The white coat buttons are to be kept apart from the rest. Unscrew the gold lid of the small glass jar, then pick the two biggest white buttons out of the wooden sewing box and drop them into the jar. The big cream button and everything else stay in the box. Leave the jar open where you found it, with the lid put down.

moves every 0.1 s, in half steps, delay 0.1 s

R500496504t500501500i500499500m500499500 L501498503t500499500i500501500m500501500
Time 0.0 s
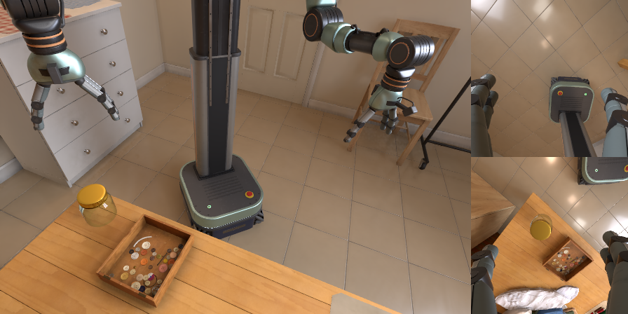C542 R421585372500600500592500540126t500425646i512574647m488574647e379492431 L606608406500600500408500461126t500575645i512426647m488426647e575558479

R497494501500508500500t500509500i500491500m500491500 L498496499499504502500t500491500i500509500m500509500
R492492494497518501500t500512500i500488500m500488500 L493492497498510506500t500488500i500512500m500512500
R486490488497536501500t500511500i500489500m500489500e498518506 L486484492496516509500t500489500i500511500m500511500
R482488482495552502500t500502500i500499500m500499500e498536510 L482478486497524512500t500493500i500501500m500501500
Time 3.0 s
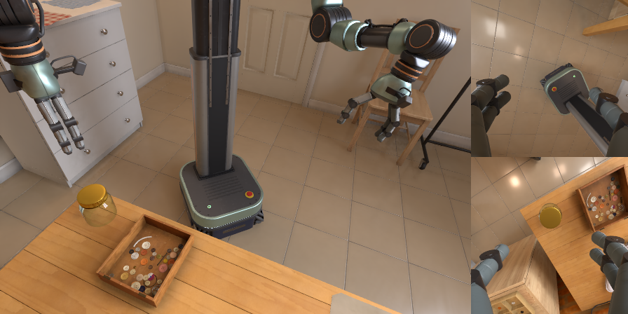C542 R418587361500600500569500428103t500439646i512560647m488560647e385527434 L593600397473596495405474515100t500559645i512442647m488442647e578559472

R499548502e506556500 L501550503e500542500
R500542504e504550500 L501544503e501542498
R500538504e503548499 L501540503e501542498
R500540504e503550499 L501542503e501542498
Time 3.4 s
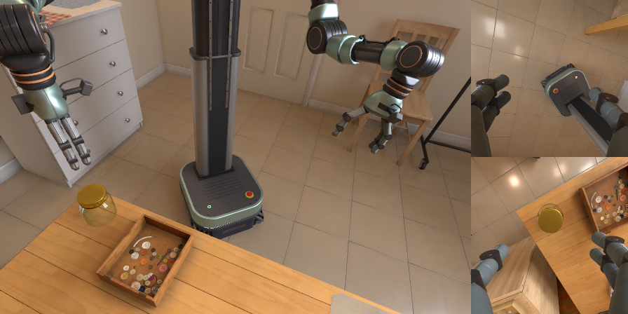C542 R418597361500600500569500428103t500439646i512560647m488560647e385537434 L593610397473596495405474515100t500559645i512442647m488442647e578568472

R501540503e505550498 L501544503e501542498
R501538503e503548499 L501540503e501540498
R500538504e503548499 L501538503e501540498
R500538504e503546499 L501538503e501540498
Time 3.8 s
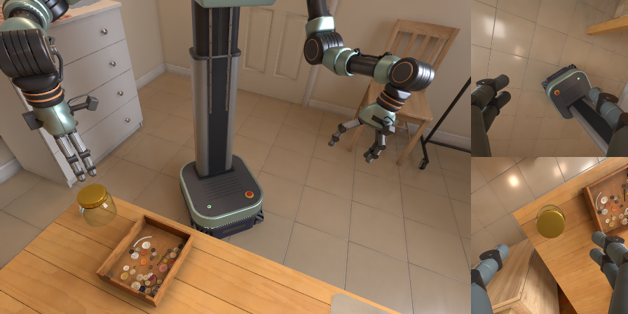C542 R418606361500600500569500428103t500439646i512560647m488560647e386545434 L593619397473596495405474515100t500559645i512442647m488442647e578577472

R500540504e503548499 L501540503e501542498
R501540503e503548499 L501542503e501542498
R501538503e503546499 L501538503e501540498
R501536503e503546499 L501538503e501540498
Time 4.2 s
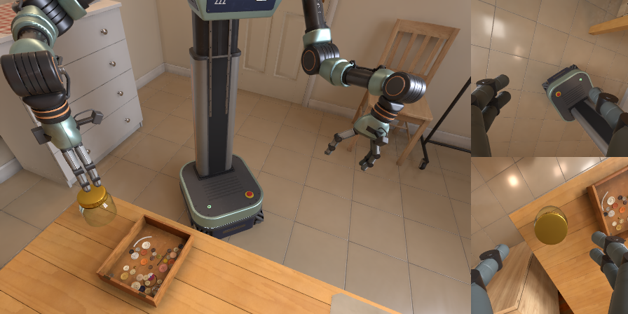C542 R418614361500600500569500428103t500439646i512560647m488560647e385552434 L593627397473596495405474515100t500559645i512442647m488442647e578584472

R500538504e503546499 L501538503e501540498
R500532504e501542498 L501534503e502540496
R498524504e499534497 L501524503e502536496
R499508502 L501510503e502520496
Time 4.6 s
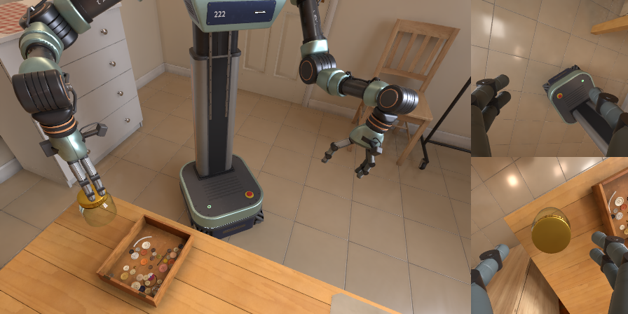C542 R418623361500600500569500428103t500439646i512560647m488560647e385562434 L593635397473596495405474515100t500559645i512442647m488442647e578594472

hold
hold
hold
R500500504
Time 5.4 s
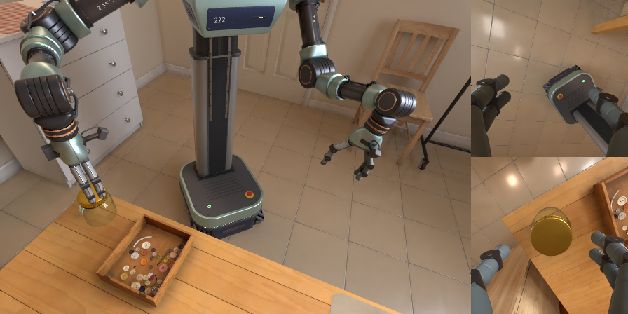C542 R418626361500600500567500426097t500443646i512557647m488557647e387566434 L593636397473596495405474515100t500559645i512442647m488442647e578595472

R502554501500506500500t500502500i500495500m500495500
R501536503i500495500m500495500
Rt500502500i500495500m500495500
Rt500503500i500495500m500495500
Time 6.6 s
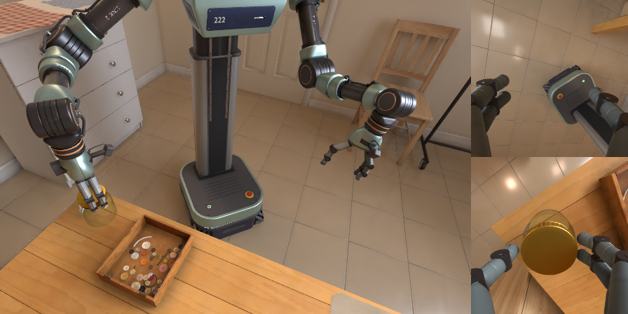C542 R418635360500600500564500423070t500453646i512540646m488540646e391573435 L593636397473596495405474515100t500559645i512442647m488442647e578595472

Rt500504500i500495500m500495500
Rt500505500i500495500m500501500
Rt500505500i500495500m500501500
Rt500508499i500494499m500493499
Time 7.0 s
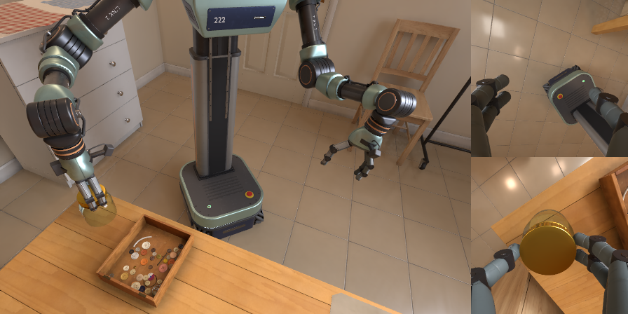C542 R418635360500600500564500424063t500457646i512537647m488539647e391573435 L593636397473596495405474515100t500559645i512442647m488442647e578595472

Rt500518497i500486498m500484498
Rt500528493i500477494m500477495
Rt500528493i500477494m500477495
Rt500530492i500475494m500476495
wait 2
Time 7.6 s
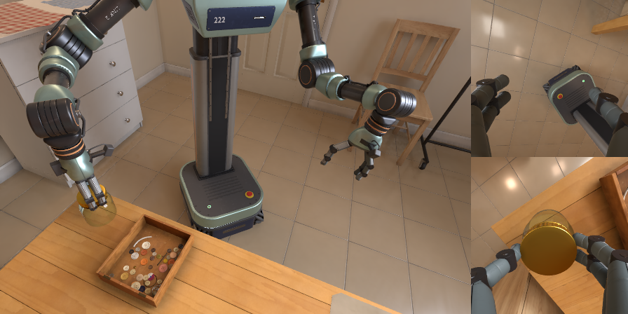C542 R418635360500600500564500423059t500460645i512535646m488537646e391573435 L593636397473596495405474515100t500559645i512442647m488442647e578595472

R501480503 L494500498497506501500
R504462502 L488500493496512505500
R527446498499500493500 L479498487492520510500
R555442497501498483500 L472498484488528512500
R580444495501496477500 L467498480486532514500
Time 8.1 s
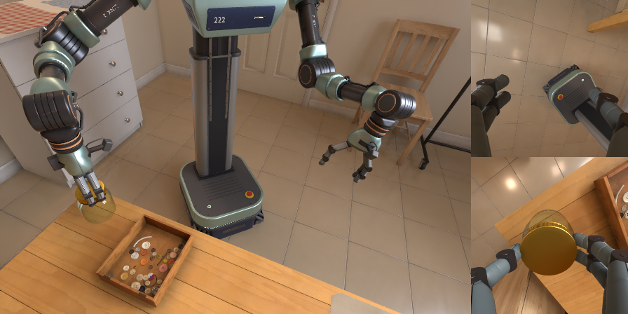C542 R420630360502600500564499423059t500460645i512535646m488537646e389570434 L591636395470595495407472523100t500559645i512442647m488442647e578594471

R593454491500494474500 L466498477483532515500
R599464491498494473500 L465496479483530515500
R604468496499492471500 L461494479482532516500
R603478497500492474500 L463492480481532514500
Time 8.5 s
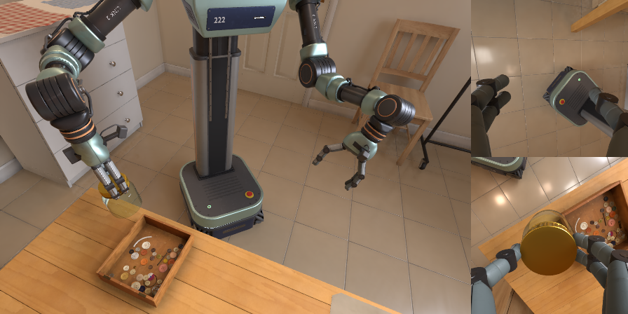C542 R441620357522598500566486426059t500460645i512535646m488537646e397576429 L582636390457590492420466549100t500559645i512442647m488442647e577592467

R604486500499492476500 L463490480481530514500
R604498500498492480500 L463492480480530516500
R605506503497492481500 L463490480479530515500
R608512506497492481500 L462488482477528514500
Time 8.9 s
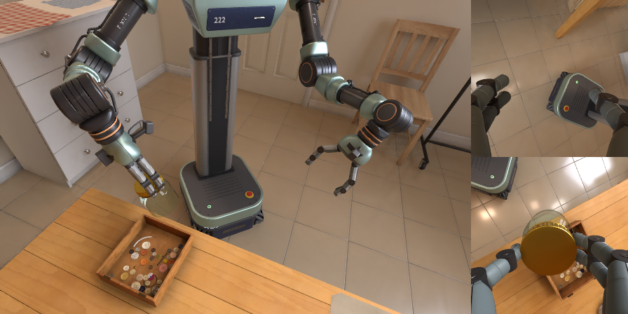C542 R463618357537593502567475430059t500460645i512535646m488537646e412587426 L574635385446584491437467570100t500559645i512442647m488442647e576589464

R606512510498492484500 L462486482477528514500
R608510512498492484500 L462486482476528516500
R605504513497492486500 L462484482476526516500
R604500515499494487500 L461484484474526515500
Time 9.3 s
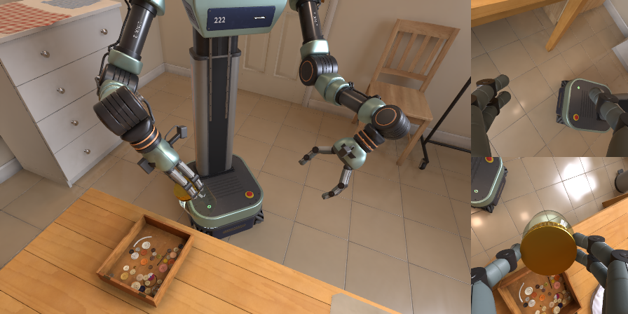C542 R485621358547588503568466435059t500460645i512535646m488537646e429595426 L566632380436577490455474586100t500559645i512442647m488442647e575587461

R607494519499492487500 L461482484472526514500
R606488521499492487500 L461482484472524514500
R600486525498494488500 L457484484472522514500
R597486527498494490500 L449488483472522514500
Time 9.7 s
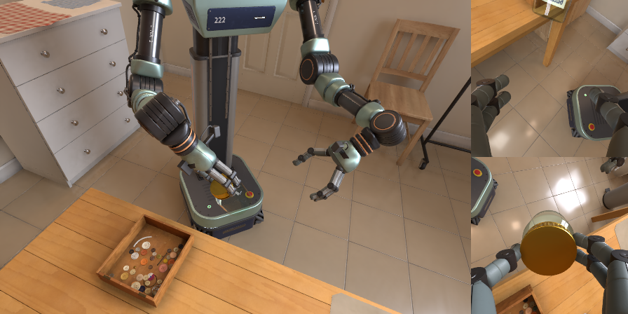C542 R504620361554584505568461438059t500460645i512535646m488537646e443599427 L559629377428569489471486595100t500559645i512442647m488442647e575585459

R592490530499496491500 L439496481473520513500
R585492531499496493500 L441508486481514509500
R578496531 L449520492491506505500
R568498529 L468518498497502501500
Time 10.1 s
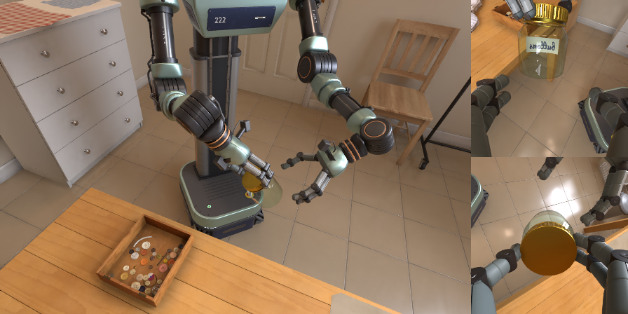C542 R525619367559581506567456441059t500460645i512535646m488536646e464601433 L546629373420559488486502599100t500559645i512442647m488442647e570583456

R553500524 L488506502
R532498518
R511498509
hold
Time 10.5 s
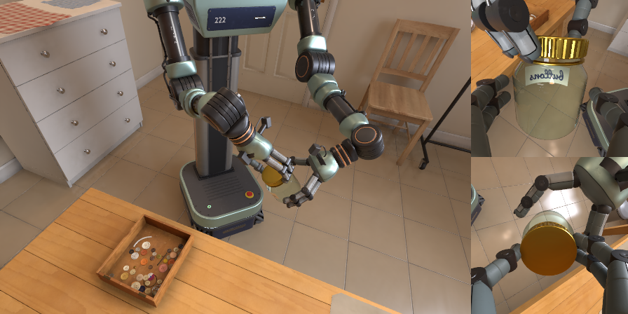C542 R535619371559581506567456441059t500460645i512535646m488536646e471600436 L544631372420559488486502599100t500559645i512442647m488442647e569583455

hold
hold
hold
hold
R499498502 L498496504
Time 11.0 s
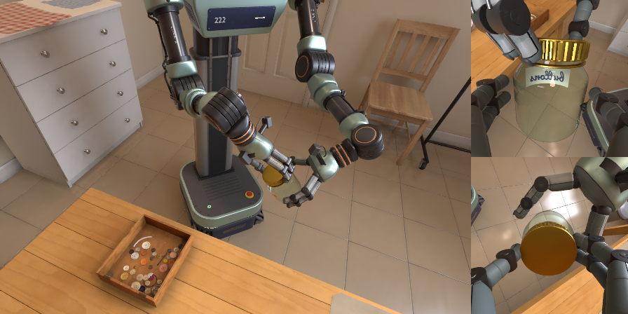C542 R535619371559581506567456441059t500460645i512535646m488536646e471601436 L543631372420559488486502599100t500559645i512442647m488442647e569583455

hold
L498496504
hold
hold
Lt500494500i500504500m500504500
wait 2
Li500504500m500504500
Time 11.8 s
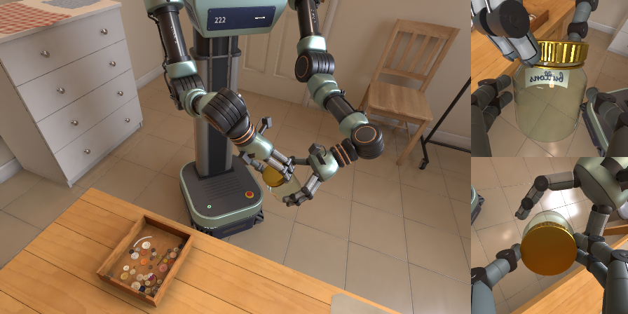C542 R535619371559581506567456441059t500460645i512535646m488536646e471601436 L543631372420559488486502599090t500554645i512447647m488447647e569583456

Lt500499500i500504500m500504500
Lt500499500i500504500m500504500
Lt500497500i500504500m500504500
Lt500497500i500504500m500504500
Lt500497500i500504500m500504500
Lt500497500i500504500m500504500
Lt500497500i500504500m500504500
Lt500497500i500505500m500505500
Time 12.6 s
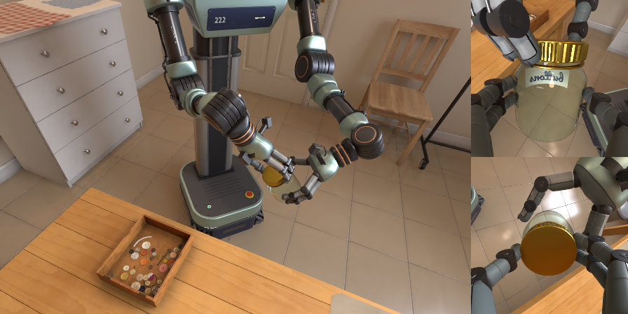C542 R535619371559581506567456441059t500460645i512535646m488536646e471601436 L543631372420559488486502599078t500549645i512454647m488454647e569583456

Lt500497500
Lt500497500i500500499m500500499
Lt500498500i500502500m500502500
Lt500486499i500511499m500511499
Lt500475497i500520498m500520498
Lt500471495i500524497m500524497
R499496502490488498500
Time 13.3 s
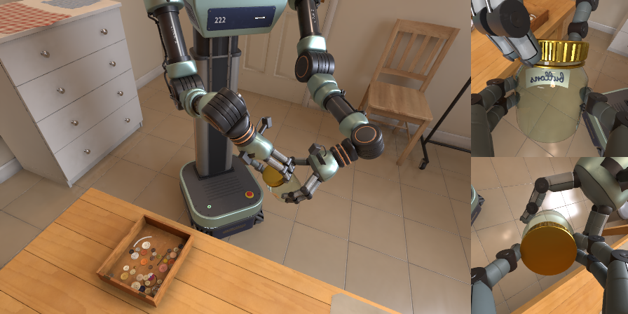C542 R535619371559581506567456441059t500460645i512535646m488536646e471601436 L543631372420559488486502599072t500546645i512457646m488457646e569583456

R499496502467456495500 Lt500469494i500526496m500526496
R499496502446426495500 Lm500525496
R497498503435412495500 Li500525496
R498498504433410494500
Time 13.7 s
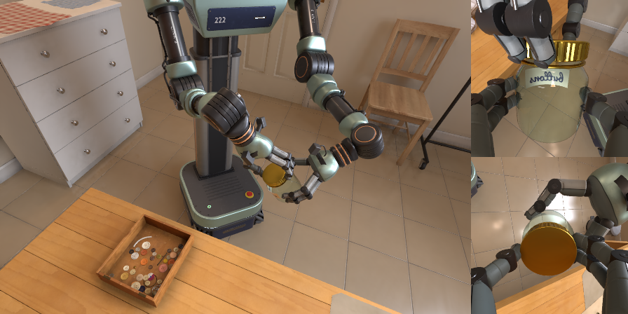C542 R535619371559581506580444479059t500460645i512535646m488536646e471601436 L543631372421559486485503599071t500545645i512457646m488458646e569584456

R498498504432408491500
R499496502434410492500
R497496501433410494500
R497496501435412495500
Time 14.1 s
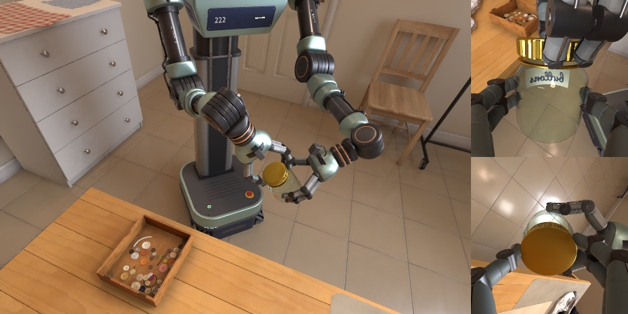C542 R534619372559581506566448554059t500460645i512535646m488536646e470601436 L543631372421559487486502599071t500545645i512457646m488457646e569583456

R499498502434410492500
R499498502434410492500
R497498501433410494500
R497498501435412495500
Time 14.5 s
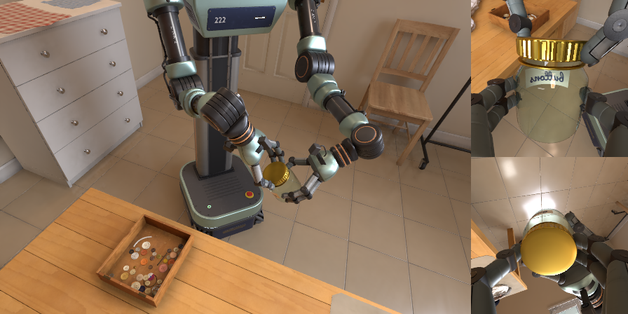C542 R534619372559581506513482598059t500460645i512535646m488537646e470601436 L543631372420559488486502599071t500546645i512457646m488457646e569583456

R499496502436412493500
R500496500436412493500
R500498500434412492500
R500498500434412492500
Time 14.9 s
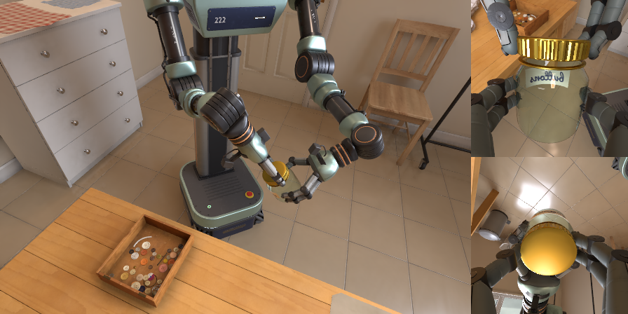C542 R534619371558581507454526585059t500460645i512535646m488537646e470601436 L543631372420559488486502599071t500546645i512457646m488457646e569583456

R499496502434412492500
R499496502444424494500
R499496502467456497500
hold
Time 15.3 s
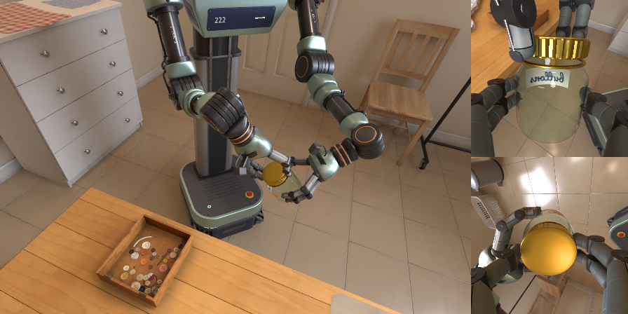C542 R534619371558581507422554531059t500460645i512535646m488537646e470601436 L543631372420559488486502599071t500546645i512457646m488458646e569583456

hold
Lt500473495i500521497m500521497
Lt500489499i500509499m500509499
Lt500501500i500499500m500499500
Lt500502500i500498500m500498500
Lt500503500i500497500m500497500
Lt500503500i500496500m500496500
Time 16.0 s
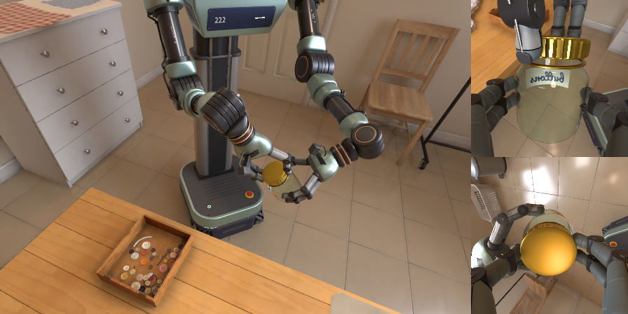C542 R534619371558581506421555528059t500460645i512535646m488537646e470601436 L543631372420559488486502599076t500548645i512455646m488455646e569583456

Lt500508500i500490500m500490500
Lt500506500i500492500m500492500
hold
Lm500498500
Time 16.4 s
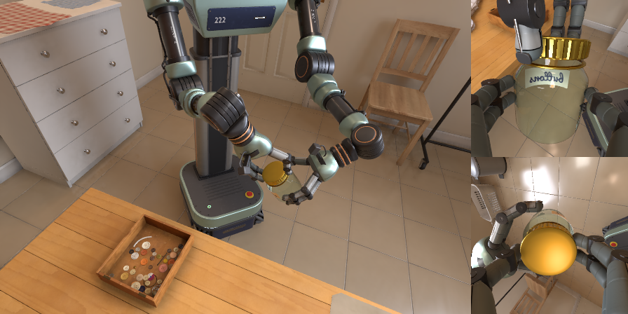C542 R534619371558581506421555528059t500460645i512535646m488537646e470601436 L543631372420559488486502599091t500555645i512447646m488447646e569583456

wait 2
R497498501 L501496503
R484496496 L513492505
R464496487 L528486512
R436496478 L541480515
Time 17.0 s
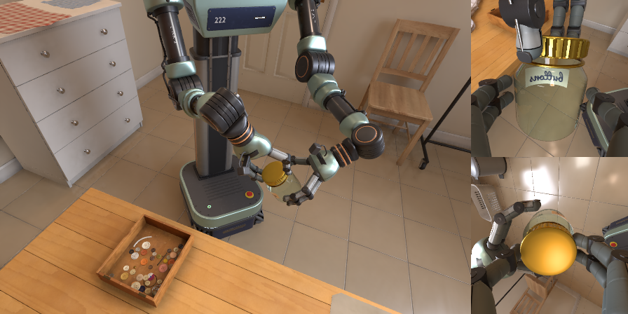C542 R532619370558581506421555528059t500460645i512535646m488537646e467601434 L545630373420559488486502599092t500555645i512446646m488446646e571583456

R411498469500502500500 L551476517
R395502467500504504500 L555474519
R393506471501506507500 L555476519
R393506475502506510500 L555476519
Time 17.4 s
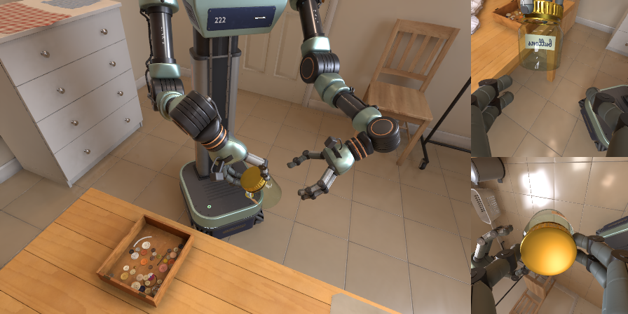C542 R516620365557582505421554529059t500460645i512535646m488537646e453600430 L554626375421559488486502599092t500555645i512446646m488446646e575584458

R389506480502506512500 L557474519
R388504482501508513500 L551476517
R391500487501508513500 L541480515
R389494491500508515500 L527486509
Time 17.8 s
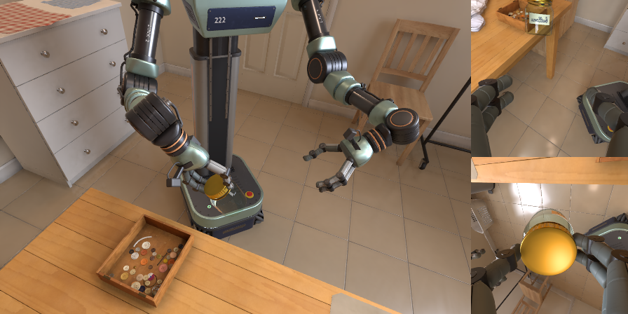C542 R491622359550587504418546535059t500460645i512535646m488537646e429595426 L566622379421559488486502599092t500555645i512446646m488446646e583583460

R392486494500508515500 L510494506
R389482495502508516500
R390480498501508518500
R392484500500508520500
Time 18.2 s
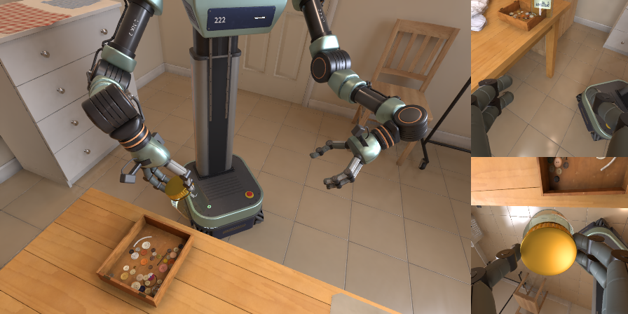C542 R468619357540591502416537539059t500460645i512535646m488537646e411587426 L569621379420559488486502599092t500555645i512446646m488446646e584583460

R388488503502508522500
R391500507502508522500
R392512509503508525500
R393522512502508527500
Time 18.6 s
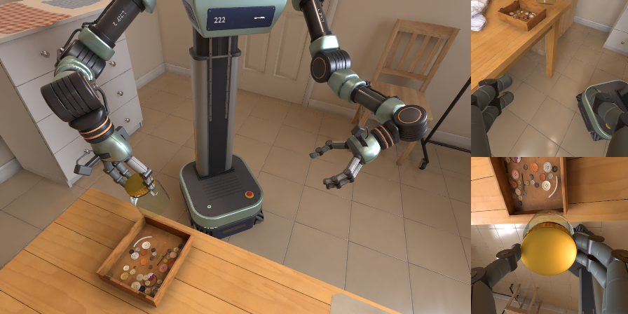C542 R445619357526597500414523545059t500460645i512535646m488537646e396575429 L569621379420559488486502599092t500555645i512446646m488446646e584583460

R395528513501508529500
R399534514500506530500
R407540515499504528500
R436546512499504519500
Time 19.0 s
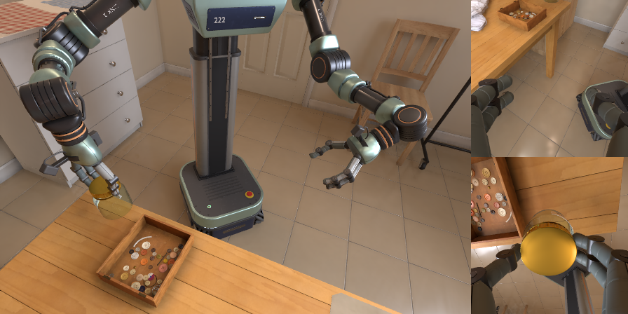C542 R423626359506600501413505549059t500460645i512535646m488537646e388568433 L569621379420559488486502599092t500555645i512446646m488446646e584583460

R471548507498502510500
R497542503
R503530503
R503516503
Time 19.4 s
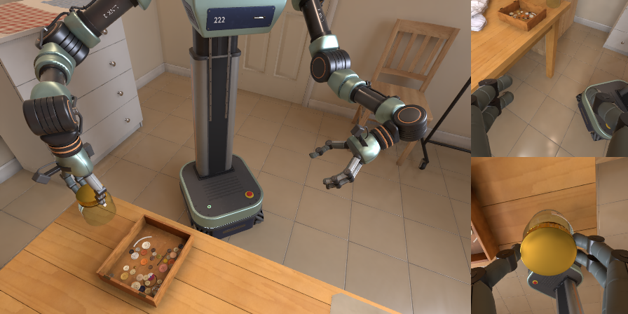C542 R417635360500600500413500550058t500460645i512535646m488537646e390572435 L569621379420559488486502599092t500555645i512446646m488446646e584583460

hold
L498498499
hold
hold
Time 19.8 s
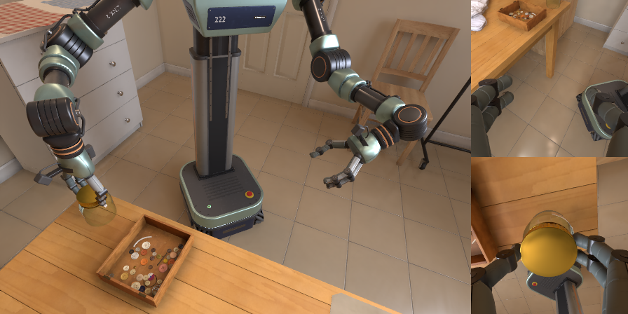C542 R417635360499600499413499550058t500460645i512535646m488537646e391573435 L569620380420559488486502599092t500555645i512446646m488446646e584583460

hold
hold
L499500497
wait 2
L498498499
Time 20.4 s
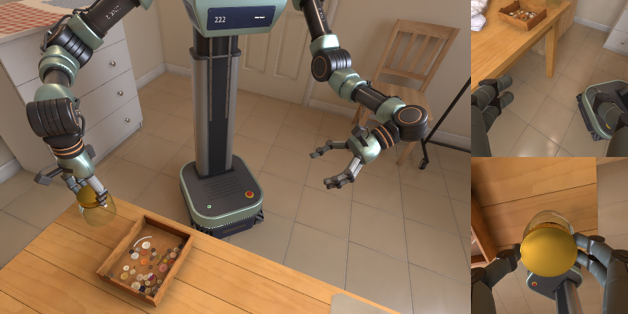C542 R417635360499600499413499550058t500460645i512535646m488537646e391573435 L569621379420559488486502599092t500555645i512446646m488446646e584582459

hold
R500514504501484498500
R501514503501446498500
R501514503503412499500
R501514503503394499500
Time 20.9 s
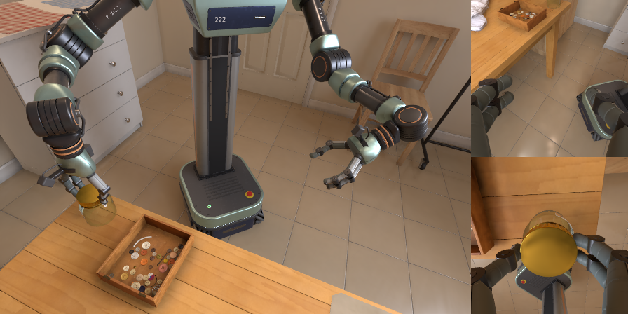C542 R417635360499600500402499519058t500460645i512535646m488537646e391573435 L569621379420559488486502599092t500555645i512446646m488446646e584582459

R501514503501392498500
R501514503501390498500
R501514503501392498500
R501514503503392499500
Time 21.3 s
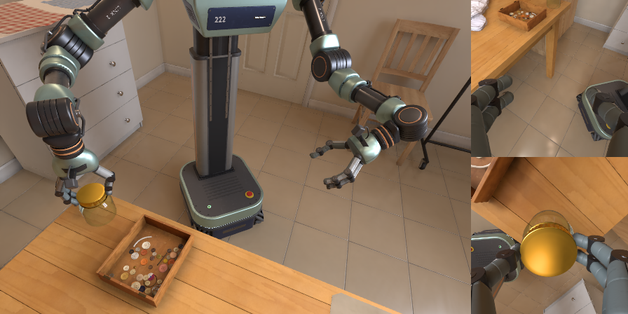C542 R418635360499600499415499447058t500460645i512535646m488537646e391573435 L569621379420559488486502599092t500555645i512446646m488446646e584582459

R500514504503392499500
R500516504501392498500
R500516504501392498500
R500514504501392498500
